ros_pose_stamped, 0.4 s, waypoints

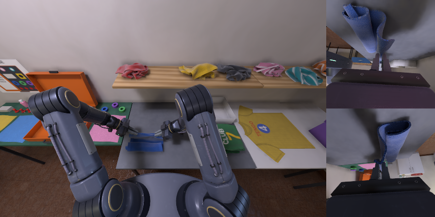R 417 45 103, 5 74 -67, -100 7 0, 6. L 427 189 104, -5 -74 -67, 100 -6 0, 8. Base. Head 0 48. Camera 53 1 770, 67 0 -74, 0 -100 0
right_pose: {position: {x: 0.4169, y: 0.0452, z: 0.1033}, orientation: {x: -0.625, y: 0.668, z: 0.278, w: 0.294}}
right_gripper: {position: 0.0061}
left_pose: {position: {x: 0.4267, y: 0.1885, z: 0.1042}, orientation: {x: 0.667, y: 0.626, z: -0.295, w: 0.277}}
left_gripper: {position: 0.0077}
base: {forward: 0.0000, left: 0.0000, turn_left: 0.000}
head: {pan: 0.002, tilt: 0.837}

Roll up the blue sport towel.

right_pose: {position: {x: 0.3923, y: 0.0459, z: 0.1176}, orientation: {x: -0.633, y: 0.660, z: 0.273, w: 0.300}}
right_gripper: {position: 0.0075}
left_pose: {position: {x: 0.4032, y: 0.1919, z: 0.1183}, orientation: {x: 0.675, y: 0.616, z: -0.295, w: 0.278}}
left_gripper: {position: 0.0064}
base: {forward: 0.0001, left: 0.0001, turn_left: 0.000}
head: {pan: 0.005, tilt: 0.836}
